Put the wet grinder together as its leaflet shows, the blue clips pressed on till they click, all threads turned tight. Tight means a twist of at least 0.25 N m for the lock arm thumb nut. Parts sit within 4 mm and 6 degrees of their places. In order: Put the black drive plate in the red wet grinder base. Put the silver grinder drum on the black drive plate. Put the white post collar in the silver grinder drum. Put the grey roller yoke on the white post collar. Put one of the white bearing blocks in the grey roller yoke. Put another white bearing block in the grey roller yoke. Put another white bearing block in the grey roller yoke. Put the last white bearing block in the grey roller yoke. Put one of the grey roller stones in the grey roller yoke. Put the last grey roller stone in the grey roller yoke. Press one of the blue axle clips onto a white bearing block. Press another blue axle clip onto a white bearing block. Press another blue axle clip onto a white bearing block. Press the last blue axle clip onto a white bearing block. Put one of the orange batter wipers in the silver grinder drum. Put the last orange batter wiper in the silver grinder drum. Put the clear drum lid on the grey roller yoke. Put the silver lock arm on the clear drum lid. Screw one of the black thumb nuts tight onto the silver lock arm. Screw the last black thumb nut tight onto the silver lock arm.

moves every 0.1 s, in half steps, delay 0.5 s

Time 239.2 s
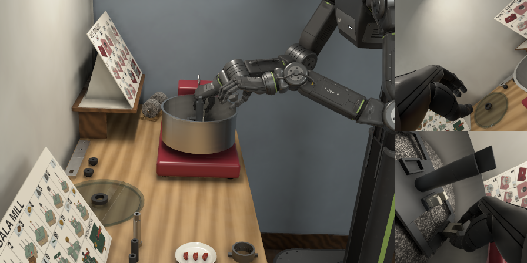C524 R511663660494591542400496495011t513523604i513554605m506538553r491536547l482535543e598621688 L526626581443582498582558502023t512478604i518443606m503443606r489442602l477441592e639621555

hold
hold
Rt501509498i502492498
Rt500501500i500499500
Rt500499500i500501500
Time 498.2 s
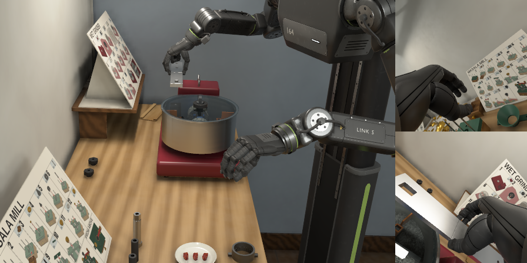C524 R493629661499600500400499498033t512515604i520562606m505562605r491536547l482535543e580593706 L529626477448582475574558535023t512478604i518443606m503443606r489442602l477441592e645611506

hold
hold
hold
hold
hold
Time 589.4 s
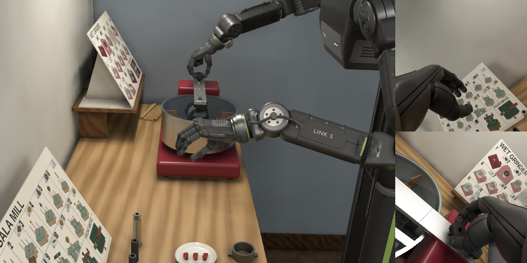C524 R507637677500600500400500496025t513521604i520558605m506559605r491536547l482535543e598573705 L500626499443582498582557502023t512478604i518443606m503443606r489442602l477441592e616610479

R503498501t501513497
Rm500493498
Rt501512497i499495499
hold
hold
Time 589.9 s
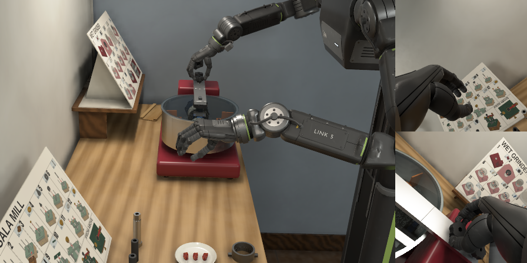C524 R507638677499600500400499496025t513521604i520558605m505559605r491536547l482535543e598574705 L500626499442582498582558502023t512478604i518443606m503443606r489442602l477441592e616610479

R503500501500522500500t501516496i499493499m500492498
R501500502500544500500t502526490i498488497m500487495r500500501l500500501
R501500502500562500500t503532486i498484495m499483493
R501500504500570500500t503532486
R499500504503570501500m499483493r500500499
R499502504503570501500t502529488i498486496m500484494l500500499
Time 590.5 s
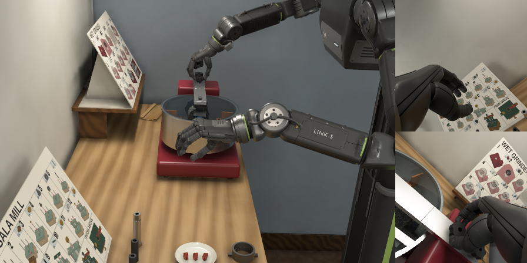C524 R507638677500600500400500498024t514521604i520558605m505559605r491536547l482535543e598574705 L500626499443582498582557502023t512478604i518443606m503443606r489442602l477441592e616610479

R499502504502570499500t502531487i498485496e473560462
R499502504500566500500t501525491i498488497m500488496e457520482
R500502506500548500500t500509498i499496499m500496499l500500501e461488502
R502502506500518500500t500499500i500501500m500501500r500500501e474462519
R502502506500462500500i500502500e502426539
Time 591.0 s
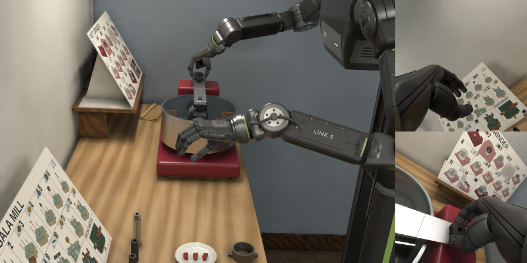C524 R507638677500600500410500543023t515522604i520557605m504558604r491536547l481535543e598588699 L500626498443582498582557502023t512478604i518443606m503443606r489442602l477441592e616610479

R504502505500410500500t500500499i500503500m500502500
R505502503499374498500t500500499i500503500m500503500
R507500502499360498500t498496500i500505500m500505500r500500501l501500501
R504496501498368501500t498496500i500503500m500503500r500500503l500500501e493406525
R501494504497380503500t498497500i500502500r500500503l501498503
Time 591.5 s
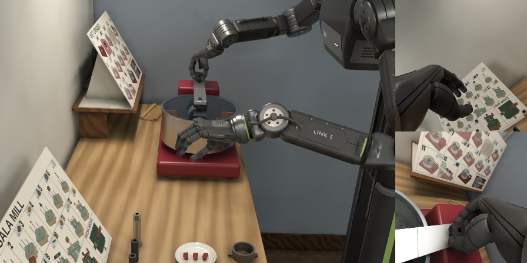C524 R507639677500600500422500563027t515518604i520558605m504559604r491536548l481535544e592586699 L500626498443582498582557502023t512478604i518443606m503443606r489442602l477441592e616610479

R497492505497390505500t499499500r500500503l500499503
R497492505497392505500i500501500r500498503
R496492501497388505500m501500500r500498503l500500501
R497494499497378503500r500499503l500500501
R499494496496368501500t499501500r500500503l501499503
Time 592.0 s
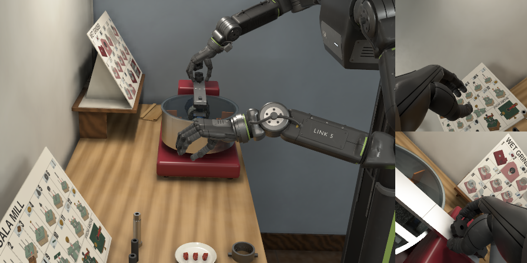C524 R508640677503600501402503479036t514515604i520563605m504563605r491536550l481534545e594566706 L500626499443582498582558502023t512478604i518443606m503443606r489442602l477441592e616610479

R501494496496392501500t499507500i500494500m500495500r500500502
R501494496496434501500t499512500i500489500m500490500
Rt500506500i499497500m500498500r500500499
R504498499500496500500t502514496i499494498m500495498r500500498l500500498
R504500501502534499500t503526490i498488496m499490495r500500497
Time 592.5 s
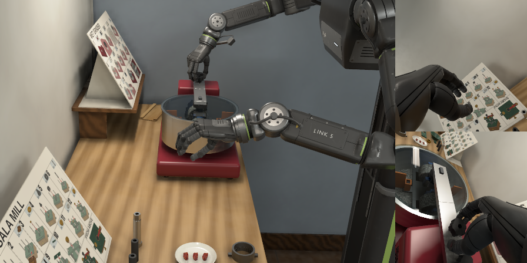C524 R507639678501600502449502414036t513514604i520564605m505563605r492534555l482533548e587575703 L500626499443582498582557502023t512478604i518443606m503443606r489442602l477441592e616610479

R504500501502580499500t503530487i498485495m499487494l501500498
R504498499502612499500t503531487i498482495m500485494r500500498l501501498
R504498499501622502500i498481494m500484494r500500498
R502498499499618503500r500500498l500500498
R501498497499612503500r500500498l500500498
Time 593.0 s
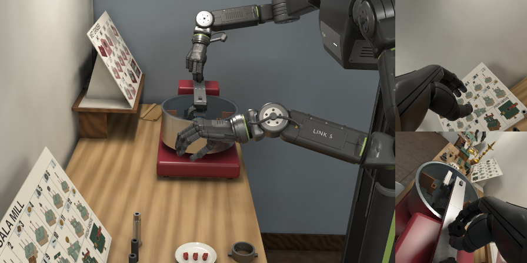C524 R507639678500600500471500404024t513522604i520560605m505559604r492534554l482533549e583579700 L500626499443582498582557502023t512478604i518443606m503443606r489442602l477441592e616610479

R501498497497606503500
R501500497499608504500t505531486i496482495r500500498l500500498
R501498497499620504500
R499498498499636504500
R498498501502644506500t506531486r500501498l500501499
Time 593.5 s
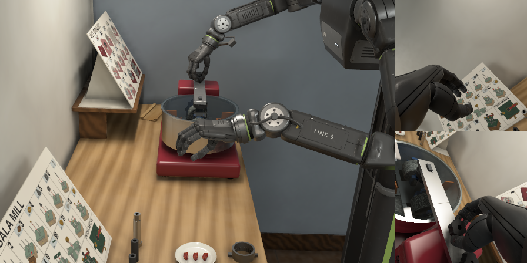C524 R507639678502600502411502454023t511523604i521559605m505558604r492534551l482533546e593567706 L500626498442582498582558502023t512478604i518443606m503443606r489442602l477441592e616610479

R498496501502626506500t504519494i499490497m500492497r500500499
R499496503503582503500t500503500i500499500m500499500r500500501l500500501
R499498503503518501500t500501500i500502500m500502500l500499501
R501498502502448499500t501500500i500503500m500503500r500500501
R503500501499396498500t501501499i500504500m500503500
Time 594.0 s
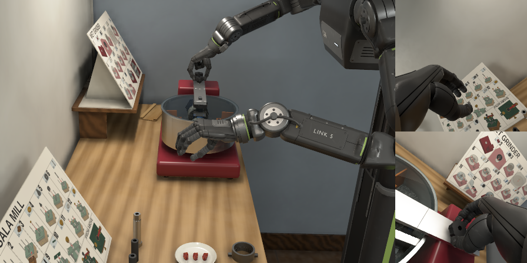C524 R507639677501600499407501538023t511522604i520558605m505557604r492534549l482534544e593575704 L500626499443582498582558502023t512478604i518443606m503443606r489442602l477441592e616610479

R504500501499366498500t501501499i500504500m500504500
R504500501497362499500t500497499i500504500m500504500r500500502l500500501
R503496501498374501500t501496500i500501500m500502501r500499502l501499502
R499494504499386503500t501497501m500501501r500500502l501500504
R497492505499392504500t501499501r500500502
